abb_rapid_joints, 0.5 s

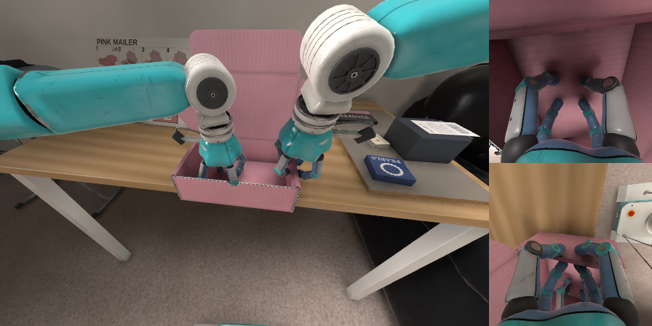R joints 73 34 -86 108 56 -77 -37, 425 -89 806, 28 0 -96, -62 76 -18, 22, tips 0 -19 120, 17 0 119, 0 16 118, -15 0 118. L joints 53 21 -63 89 49 -88 -76, 437 57 758, 11 -3 -99, 83 55 7, 41, tips 0 28 123, 30 0 123, 0 -27 123, -27 0 123. Torso joints 432. Base. Head 2 40. Camera 162 3 1034, 77 3 -64, 4 -100 0
T_ROB_R: MoveAbsJ [72.9,34.3,-86.5,107.6,55.9,-76.9,-36.6], vmax, fine, tool0;
T_ROB_R: g_MoveTo 22.0;
T_ROB_R: Set_thumb [0.0,-19.0,119.6];
T_ROB_R: Set_index [17.3,0.0,118.8];
T_ROB_R: Set_middle [0.0,16.3,118.0];
T_ROB_R: Set_ring [-15.0,0.0,117.7];
T_ROB_L: MoveAbsJ [52.8,21.0,-62.8,89.2,49.3,-88.3,-76.1], vmax, fine, tool0;
T_ROB_L: g_MoveTo 41.2;
T_ROB_L: Set_thumb [0.0,27.9,123.3];
T_ROB_L: Set_index [30.3,0.0,123.2];
T_ROB_L: Set_middle [0.0,-26.7,123.2];
T_ROB_L: Set_ring [-27.3,0.0,123.4];
Set_torso [432.0];
Set_base [0.0,0.0,0.0];
Set_head [2.0,39.8];

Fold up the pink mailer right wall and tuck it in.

T_ROB_R: MoveAbsJ [71.4,33.5,-87.5,107.7,54.0,-76.5,-35.2], vmax, fine, tool0;
T_ROB_R: g_MoveTo 0.0;
T_ROB_R: Set_thumb [0.0,1.9,108.6];
T_ROB_R: Set_index [-11.5,0.0,100.4];
T_ROB_R: Set_middle [0.0,-10.0,102.0];
T_ROB_R: Set_ring [10.5,0.0,100.5];
T_ROB_L: MoveAbsJ [52.5,21.0,-62.9,89.0,49.1,-87.7,-76.3], vmax, fine, tool0;
T_ROB_L: g_MoveTo 41.7;
T_ROB_L: Set_thumb [0.0,28.1,123.1];
T_ROB_L: Set_index [27.2,0.0,124.4];
T_ROB_L: Set_middle [0.0,-27.7,123.2];
T_ROB_L: Set_ring [-27.4,0.0,123.4];
Set_base [-0.1,0.0,0.0];
